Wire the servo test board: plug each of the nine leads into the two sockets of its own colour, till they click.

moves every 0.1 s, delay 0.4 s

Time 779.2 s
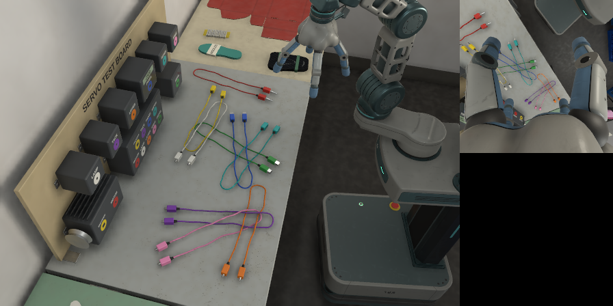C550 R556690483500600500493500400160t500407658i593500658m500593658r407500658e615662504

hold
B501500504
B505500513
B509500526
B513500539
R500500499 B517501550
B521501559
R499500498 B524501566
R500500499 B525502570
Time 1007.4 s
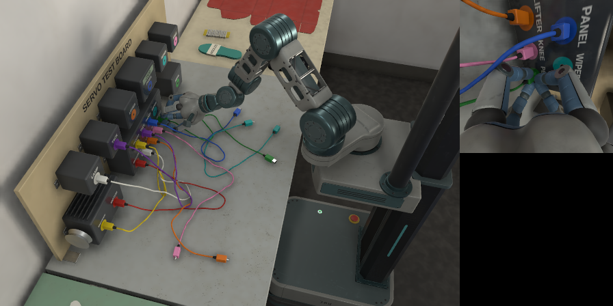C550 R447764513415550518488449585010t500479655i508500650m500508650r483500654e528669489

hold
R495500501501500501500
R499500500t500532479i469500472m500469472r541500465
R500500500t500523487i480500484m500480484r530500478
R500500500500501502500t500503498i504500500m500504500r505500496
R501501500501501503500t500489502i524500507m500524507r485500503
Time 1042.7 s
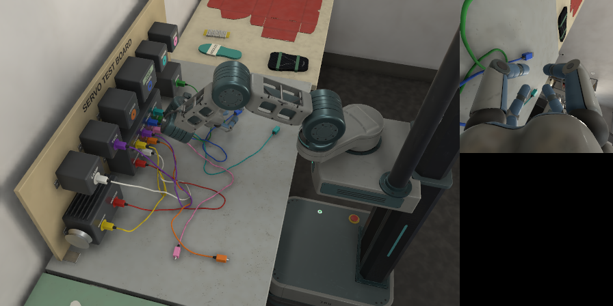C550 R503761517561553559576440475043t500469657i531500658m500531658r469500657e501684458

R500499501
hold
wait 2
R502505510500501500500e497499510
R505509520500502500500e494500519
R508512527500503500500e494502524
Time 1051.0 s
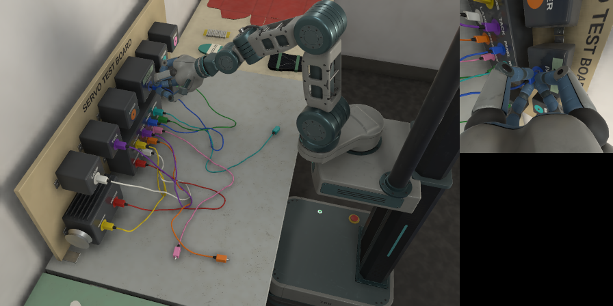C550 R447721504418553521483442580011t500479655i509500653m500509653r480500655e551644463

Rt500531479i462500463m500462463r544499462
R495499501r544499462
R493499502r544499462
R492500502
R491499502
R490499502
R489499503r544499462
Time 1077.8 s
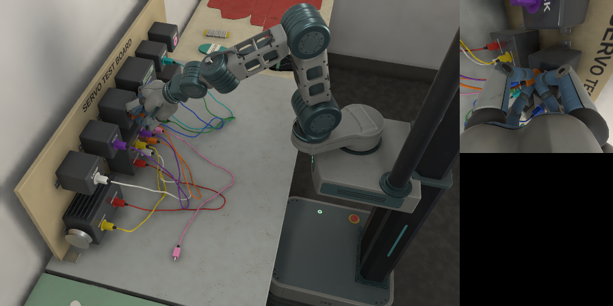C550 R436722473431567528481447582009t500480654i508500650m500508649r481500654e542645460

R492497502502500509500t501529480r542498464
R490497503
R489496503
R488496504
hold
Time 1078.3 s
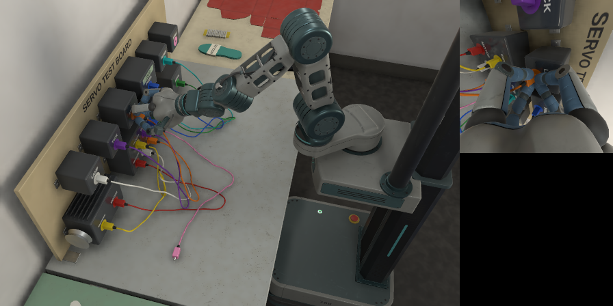C550 R436722473417546532496438578009t500480654i508500650m500508649r481500654e542646456

hold
R490493504498501495500
R493491504497500489500
R494492504
R495495503501500504500
R494497503503501512500
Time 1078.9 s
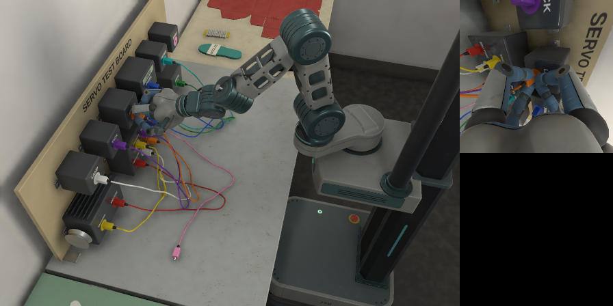C550 R436722473417546532496438578009t500480654i508500650m500508649r482500654e541646456

R492497504503501515500
R492500504502500510500
R489499505
hold
R489499505
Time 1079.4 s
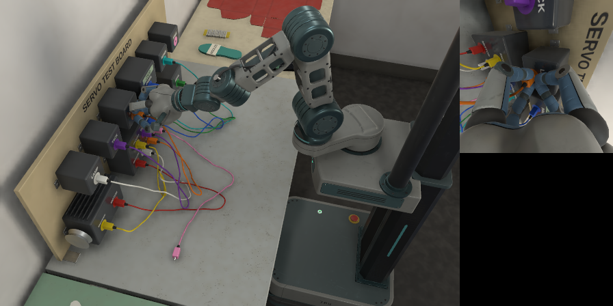C550 R435720473419550531493439579009t500480654i508500650m500508649r482500653e543645457

hold
hold
hold
hold
R495499502500500501500
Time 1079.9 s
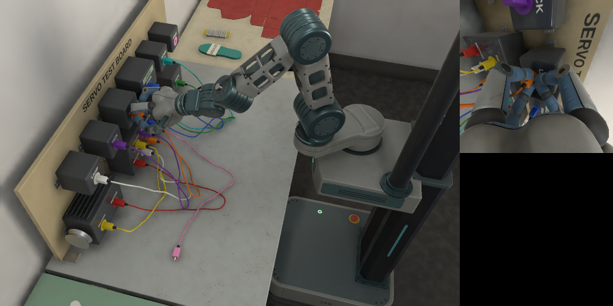C550 R435720473416544532497437578009t500480654i508500650m500508649r482500653e541646456

R499500500500500500500t500523486i475500480m500476480r533500476
R500500499500500501500t500508496i491500494m500491494r512500493
R500500500501500503500t500499500i501500500m500501500r499500500
R500500500501501504500t500497500i503500500m500503500r497500500
R501500500501501505500t500496500i504500500m500504500r496500500
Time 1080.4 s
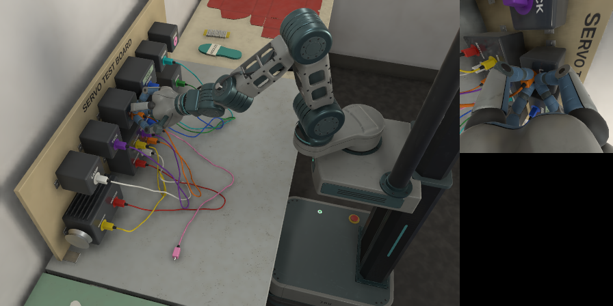C550 R435720473416545532496438578009t500480654i508500650m500508649r482500653e542646456

R502501499502500505500t500490502i515500504m500515504r489500502
R503501499502500504500t500487502i517500505m500518505r486500503
R506500499501500503500t500492502i517500505m500517505r489500503
R509499498501500503500t500498501i515500505m500511504r495500502
R512498498500500500500t500501501i511500504m500507503
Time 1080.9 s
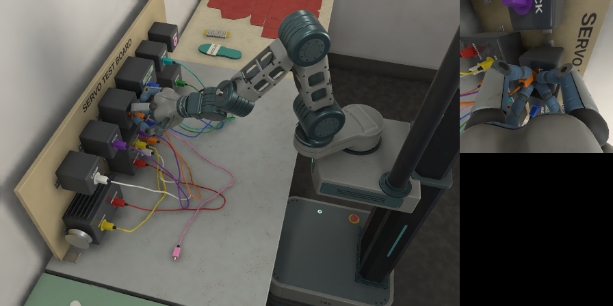C550 R435720473414539533500436577019t500475654i513500651m500513650r477500654e541646454

R515496496499500497500t500503501i502500502m500501502r503500501
R517495496498500494500t500502500i494500499m500496499r505500499
R518495496498500492500t500512496i478500492m500480493r520500493
R515495497498500492500t500506498i492500497m500492497r508500497
R512496497498500494500t500499501i504500502m500505502r497500502
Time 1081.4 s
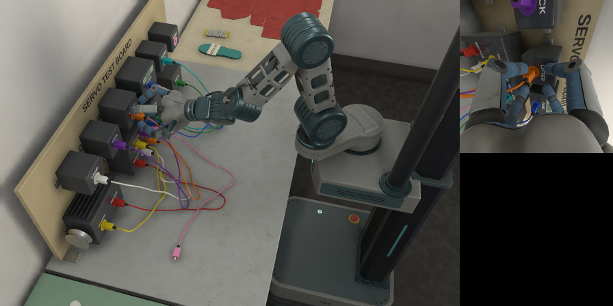C550 R440720472413536533502435576048t500466657i534500658m500532657r466500657e543646452

R506499498498500496500i511500504r490500504
R502500499
hold
hold
R497501501502498504500t500503499i496500499m500496499r504500499
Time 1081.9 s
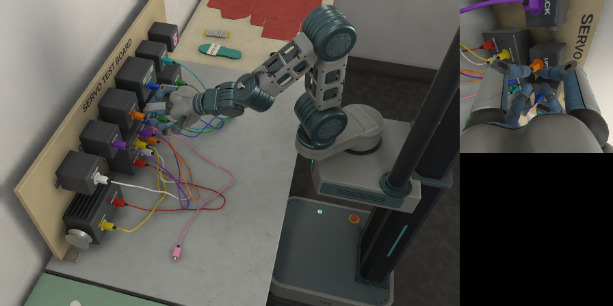C550 R448718470418548531494439579039t500470657i528500657m500528657r472500657e556643456

R493503503503495507500t500510496i485500494m500484494r516500494
R491504504504493508500t500504499i494500498m500493498r507500498
R492504504503493508500t500510496i484500493m500484493r516500493
R492504503502495507500t500496502i507500503m500507503r493500503
R492505503501498504500t500500503i502500504m500502504r498500504
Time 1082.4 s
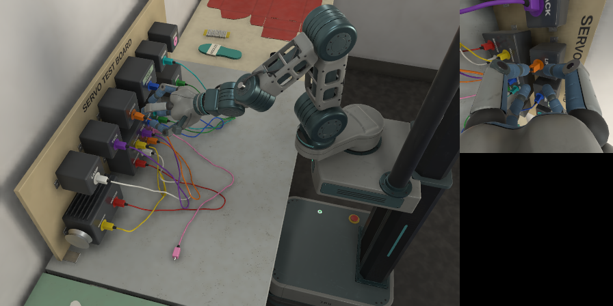C550 R447718470416545530495437578040t500470657i529500657m500529657r471500657e555643456

R495504502t500499503i506500504m500507504r493500504
R499503500t500507497i489500496m500488495r511500495
Rt500504500i497500501m500496501r504500501
R501502500t500503501i498500501m500498501r502500501
R501502500i501500503m500501503r499500503
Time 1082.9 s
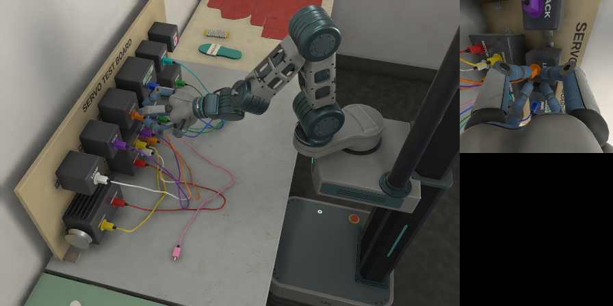C550 R442720472409534525495434575029t500475657i524500657m500523657r477500657e547644457

R501503500t500503501i498500501m500499501r501500501
R501502500t500513493i480500489m500479489r520500489
R500502500t500502499i498500499m500498499r502500499
R498501501t500510495i486500492m500485492r514500492
R496501501t500514492i478500486m500478485r522500486
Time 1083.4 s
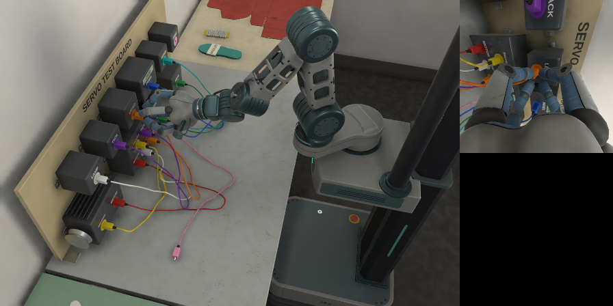C550 R443721471409534525495434575019t500480658i519500657m500519657r481500657e546645456

R495500502t500516491i476500485m500476484r524500485
R495500502t500510495i483500490m500482489r517500490
R494499502t500493503i508500504m500507503r492500504
Rt500496502i503500502m500501501r497500502
Rt500499501i500500501m500499500r499500501
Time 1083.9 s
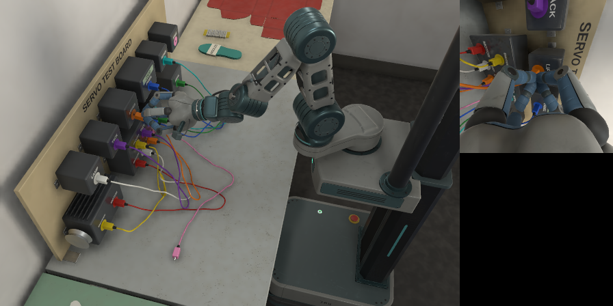C550 R442722472409534525495434575002t500489654i509500653m500510654r490500653e544645456

Rt500498502i504500502m500504502r493500504
Rr491500506
Rr490500506
Rr489500507
Rt500499500r489500506
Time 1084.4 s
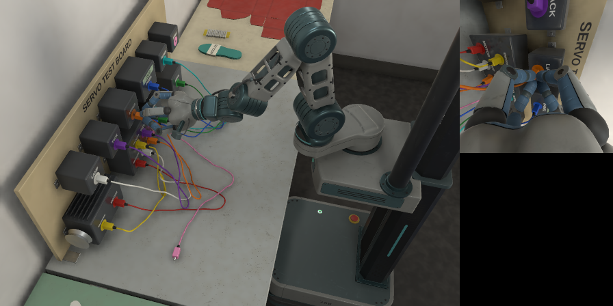C550 R442722472410535525495434575009t500486656i513500656m500513656r489500653e544645456

R494501500500499501500r490500505
R495501500
R497501500r501500500
R499501501r505500498
R498501502r507500497
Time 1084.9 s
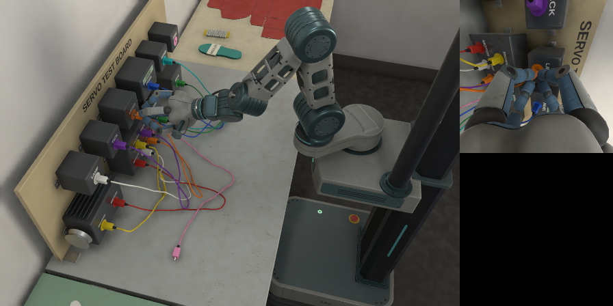C550 R442722472410535525495433575014t500483657i516500657m500517657r479500659e544645456

R496500502
R496500501r504500498
R496500501
R496500501
R496499502
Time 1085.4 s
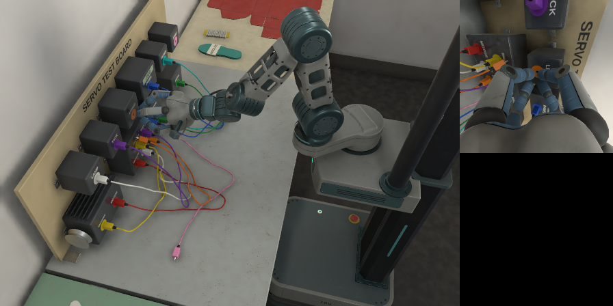C550 R440723473409534525495433575015t500483657i516500657m500517657r480500659e543645457

R496499501
R497500501
hold
hold
hold
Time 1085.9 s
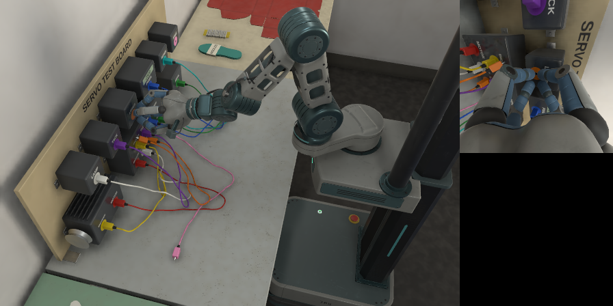C550 R438722473409534525495433574015t500483657i516500657m500517657r482500658e541646457

R507502498500499501500t500489500i512500500m500511500r490500499
R513505496501498502500t500482500i519500500m500519500r482500499
R514508495502496503500t500484500r484500500
R511510495502495504500
R506513496503495503500e488505494
R503513497504495503500e487506495
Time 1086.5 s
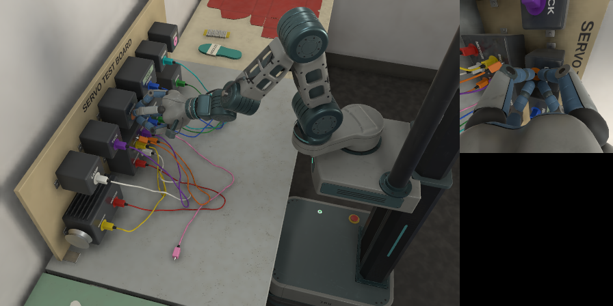C550 R439723473409533524495433574025t500477657i522500657m500521657r478500657e541646457

R501513498504494504500e485508499
R501513499503495504500e482509504
R499513500503495503500
R497512499503495503500
R495513500503496503500
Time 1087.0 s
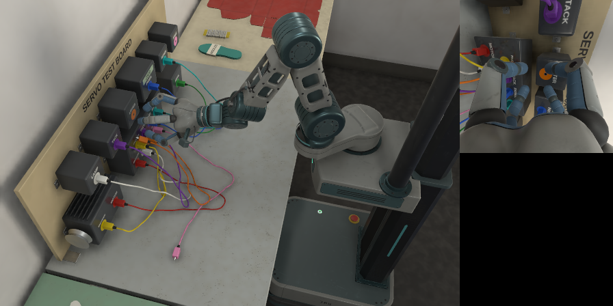C550 R443729470405527517493429570052t500465657i535500657m500535657r465500658e535649454

R495513500503496502500
R495513500503497501500
R495511500502498501500
R495510500501499501500
R496509500
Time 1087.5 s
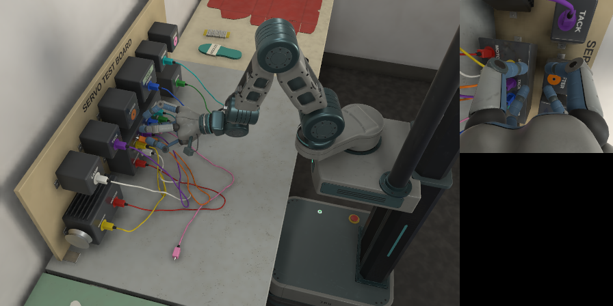C550 R442735470403520511491425566052t500465657i535500657m500536657r465500658e526653457

R496508501
R496507500
R497504500
hold
hold
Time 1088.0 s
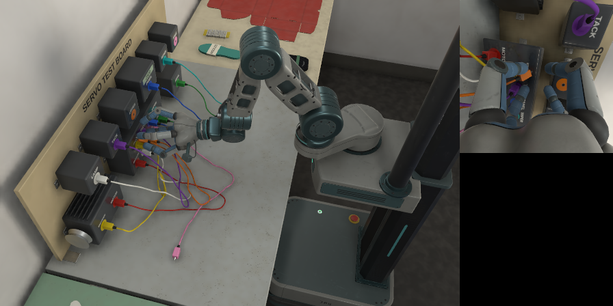C550 R439741470402518508491423563052t500465657i535500657m500536657r465500658e517660458

hold
R500501500501499503500t500505500i495500500m500495500r505500500
R501502500501499505500i491500500m500490500
R501503500501500504500t500505500i496500500m500496500r505500500
R501502499t500505500i496500500m500495500r505500500
R501502500t500504499i495500499m500495498r506500498
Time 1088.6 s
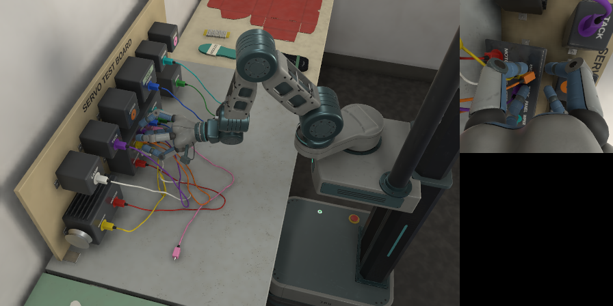C550 R438743470402518508491423563052t500465657i535500657m500536657r465500658e515662458

R501503501t500514494i478500491m500477490r522500490
Rt500504498i495500498m500494498r507500497
R500501500t500511495i484500492m500484492r517500492
Rt500510496r515500493
Rt500519490i478500486m500478486r528500483
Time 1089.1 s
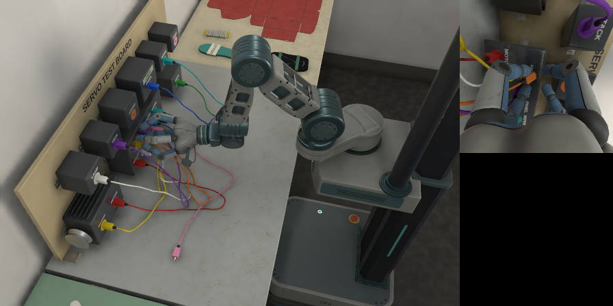C550 R439744469401513508494421562036t500472657i528500657m500528657r472500657e513665458

Rt500529481i470500474m500470475r541500467
R502498500t500530480i470500474m500470474r542500465
R505495499499501498500t500531479i469500473m500470473r542500464
R507493499499502497500t500531480m500471474
R507492499498502497500
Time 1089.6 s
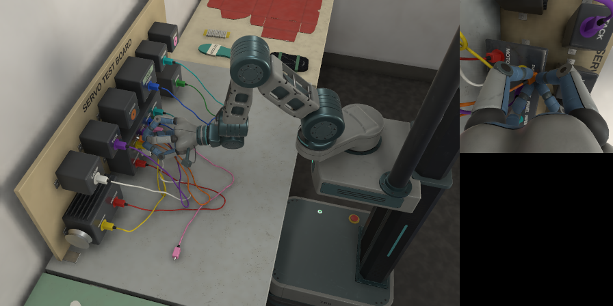C550 R439744470401513508494421562012t500478655i510500649m500509649r481500654e512665458

R505491500498503495500
R503488501498504493500
R504484501497504492500
R504484501496504492500
R503484501496504492500
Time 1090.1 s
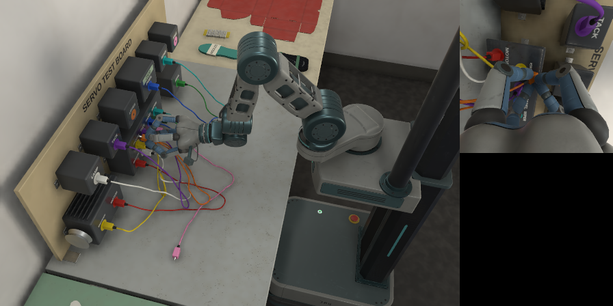C550 R441742469402518510493423564010t500479654i509500649m500508648r483500653e519659456

R503484500496504491500
R503485500496504492500
R502488502497504494500
R501492501498502496500r541499465
R500496500499501498500
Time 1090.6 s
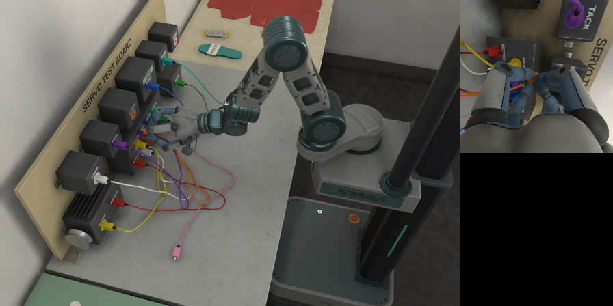C550 R443734470407532515487429569010t500479654i509500649m500507648r483500653e537648455

hold
hold
hold
hold
R499497501499501497500t500531479r541499465
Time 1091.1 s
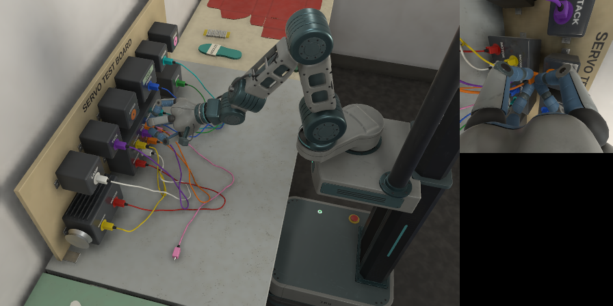C550 R444730470410540518484433572010t500479654i509500649m500507648r483500653e544645455

R498493502498503495500r541499465
R498491502498503494500r541499465
R497490502498503493500r541498465
R497490502497504492500r541498465
R497490502497504493500r541498465
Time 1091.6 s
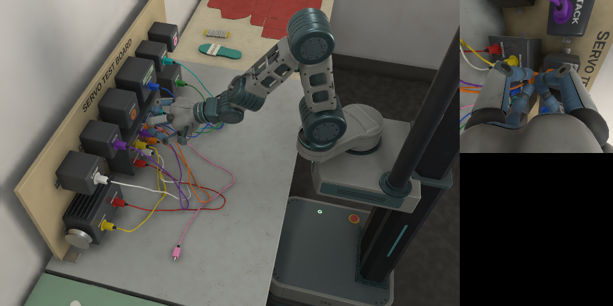C550 R444729470412543519484434573010t500479654i509500649m500507648r483500653e545645455

R497491502497503494500r541498465
R496491502498503494500r541498465
R494492503499502496500r541498465
R492494502499501498500r541498465
R494497502r541498465
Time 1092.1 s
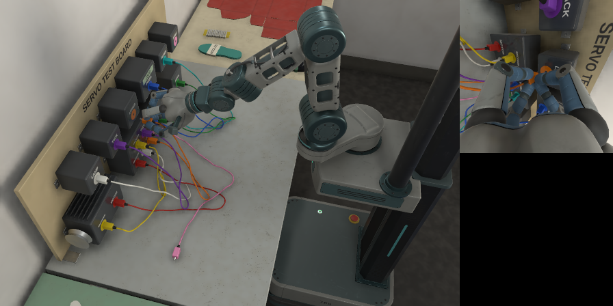C550 R442724471419554522481440578010t500479654i509500649m500507648r483500653e551644455

Rr541498465
Rr541498465
Rr541498465
Rr541498465
Rt501531479r541498465
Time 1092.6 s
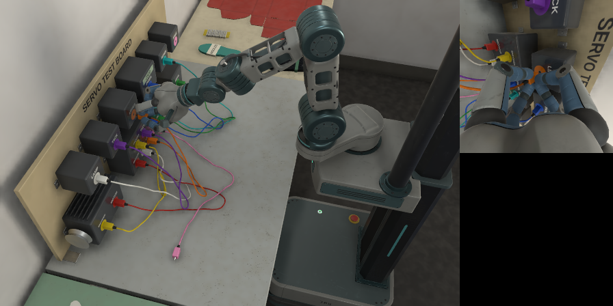C550 R440721473423559523480443579010t500479654i509500649m500507648r483500653e550644456

R497499501500501498500t501531479r541498465
R495499501499502497500t501531479r541497465
R495500501t501531479r541497465
R496500502t501531479r541497465
R496499502t501531479r541497465
R496499501t501531479r541497466
R495500502t501531479r541497466
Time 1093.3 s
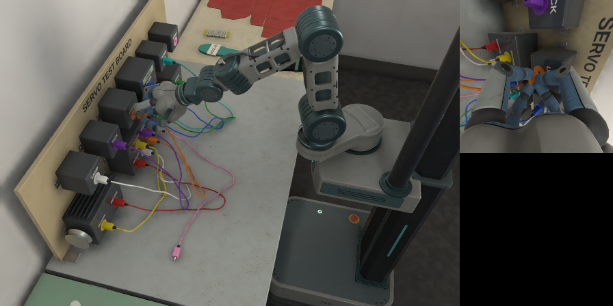C550 R439721473424561523479444580010t500479654i509500649m500507648r483500653e549644456

R495500502501500501500t501531479r541497465
R495499501t501531479r541497465
R496499501t501531479r541497466
Rt501531479r541497466
Rt501531479r541497466
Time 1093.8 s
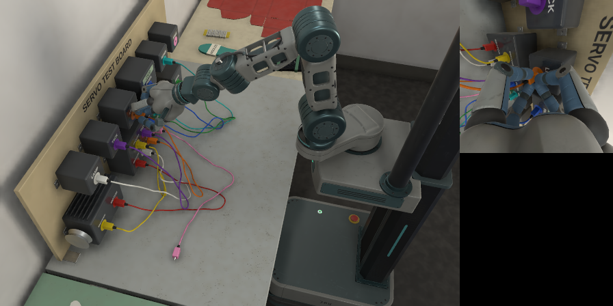C550 R437721473425561523479444580010t500479654i509500649m500507648r483500653e547644456

Rt501531479r541497466
R496500502500500502500t501531479r541497466
R495500502500500503500t501531479r541497466
R494499502500500503500t501531479r541497466
R493499502501501503500t501531479r541496466
R492500503501501503500t501531479r540496466
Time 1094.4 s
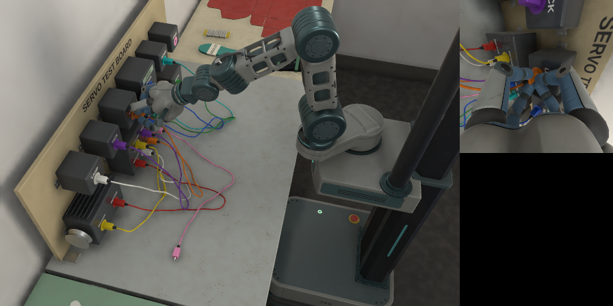C550 R437721473425561524479443580010t500479654i509500649m500507648r483500653e547644456

R491500503501500503500t501531479r540496466
R491499503t501531479r540496466
R491500503500500502500t501531479r540496466
R492499503r542500464
R491500503
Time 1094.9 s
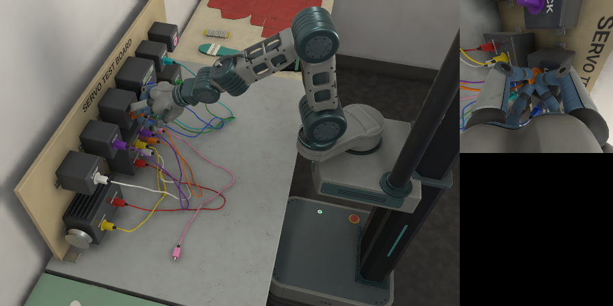C550 R437721473423559525482442580009t500479654i509500649m500507648r483500653e546645456

R490500503
hold
hold
R495500502500500501500
R500500500t500524485i476500481m500477481r534500475
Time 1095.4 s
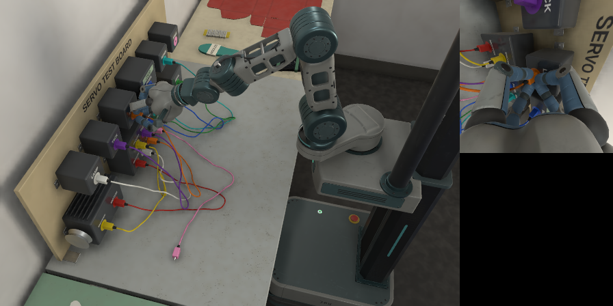C550 R436721474422558524482442580009t500479654i509500649m500507648r483500653e546645456

R501500500t500509496i491500494m500492494r513500493
R501500500501500502500t500499500i501500500m500501500r499500500
R501501500501500504500t500497500i503500500m500503500r497500500
R502501500501500505500t500496500i504500500m500504500r496500500
R502501500502500505500t500491501i514500504m500515504r488500501
R504501499502500504500t500488502i517500506m500518506r485500503
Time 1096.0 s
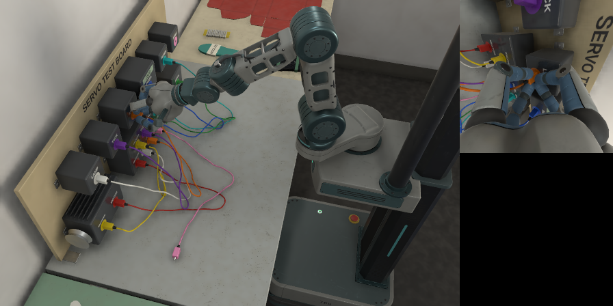C550 R436721474422558524482442580011t500478654i509500649m500508648r483500654e547644456

R506500499501500503500t500491502i516500506m500517507
R509499498500500502500t500497501i509500504m500510505r495500502
R515497496500500500500t500507498i493500498m500494499r511500497
R522496494499500497500t500503501i502500502m500502502r503500501
R531495492499500495500t500502501
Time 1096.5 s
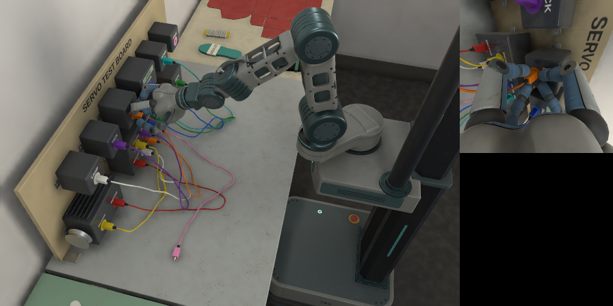C550 R437721473418551526486439578035t500468656i522500653m500521652r471500655e547644455

R538496489498500494500t500507498i490500496m500489496r511500496
R545500484498497492500t500501501i503500501m500503501r498500501
R548504480498493490500t500499501m500504501
R544506479498492490500
R537507480498492491500e538506490
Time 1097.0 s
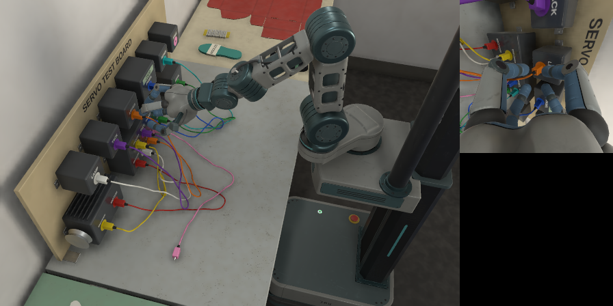C550 R449719470420554525484440579043t500468657i529500657m500529657r470500657e562643453

R533508478498490491500e531504474
R531511470499483491500e522501467
R526514463500477492500e510498472
R513517462500472495500e492497486
R501518461500469497500e473495498
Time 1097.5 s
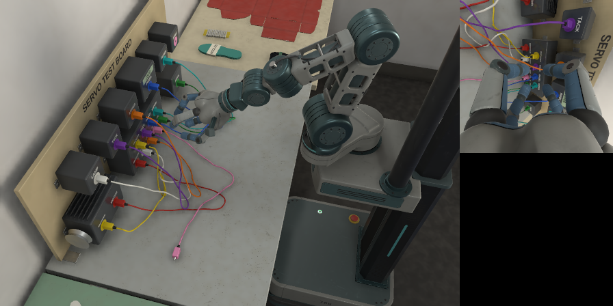C550 R471722459427567513466447578044t500469658i531500658m500531658r469500658e584645449

R493519463500469498500e460495506
R490519463500468499500e453497511
R490518462500468500500e450502513
R489519463499468500500e448506515
R489520463499468500500e445510517
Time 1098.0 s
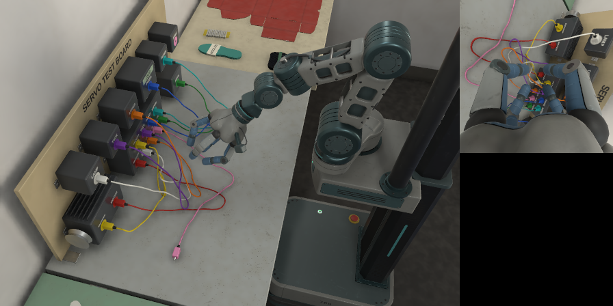C550 R479731439435574481429452552044t500468658i531500658m500531658r469500658e578643442

R487522464499469500500e442514517
R483526466499470501500
R480531470498471501500
R478532477497476501500
R479530485497483501500
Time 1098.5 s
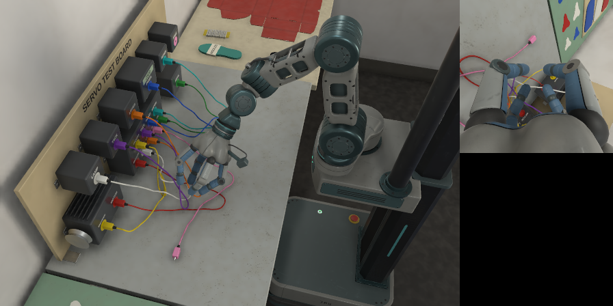C550 R474741418457574449412452505044t500468658i531500658m500531658r469500658e550647450

R484523490498489501500
R488517494499493501500
R493509497499496500500
R497503500
hold
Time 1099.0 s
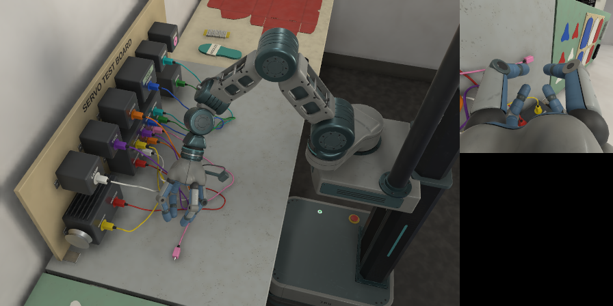C550 R465756405482572433419451469044t500468658i531500658m500531658r469500658e522661455

hold
R501504496497501501500
R502509491493501502500
R503512486491501502500
R503514485490501502500
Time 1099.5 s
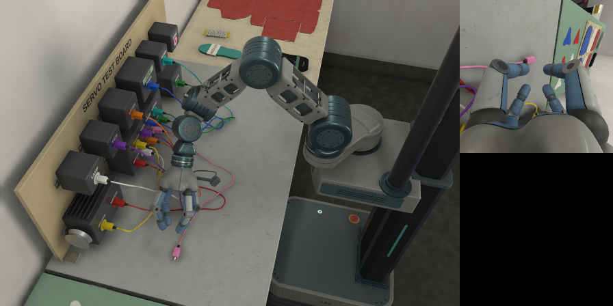C550 R463759403485571431420450466044t500468658i531500658m500531658r469500658e518664456

R503514485490501502500
R502513488491501502500
R501512491494501502500
R501512494496500501500
R501511495
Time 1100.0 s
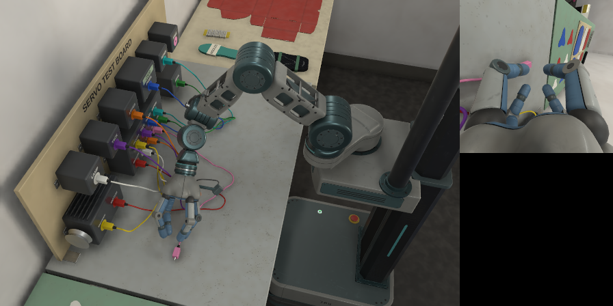C550 R463763398482562424421444473044t500468658i531500658m500531658r469500658e514670457

R500510497
R500506498
R500503500t500505500i495500500m500495500r505500500
R500503502t500511496i483500494m500483494r516500494
R500504502t500525488i463500479m500463479r537500479
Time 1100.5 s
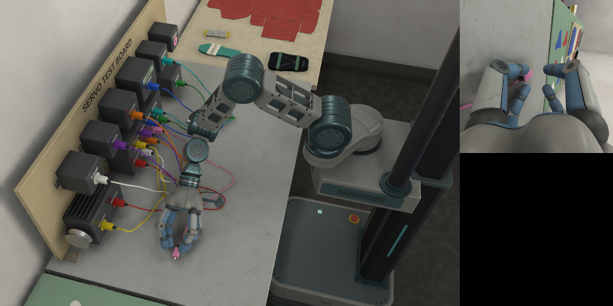C550 R464770393481553418423440479044t500468658i531500658m500531658r469500658e508679458

Rt500533479i453500464m500453464r547500464
Rt500524486i471500479m500471479r534500476
R500500500t500518491i486500491m500485491r525500485
Rt500513494i493500497m500493497r517500491
R500499501t500512495i494500497m500494497r516500492
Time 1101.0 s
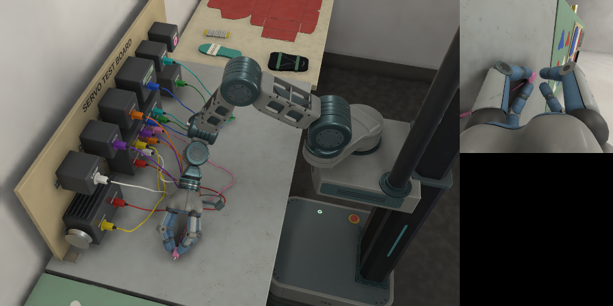C550 R464772393481554418423440479018t500478655i515500652m500515652r481500654e507681458

R500494501m500493496
R501487501i492500496
R501481503
R501476506
R502476507
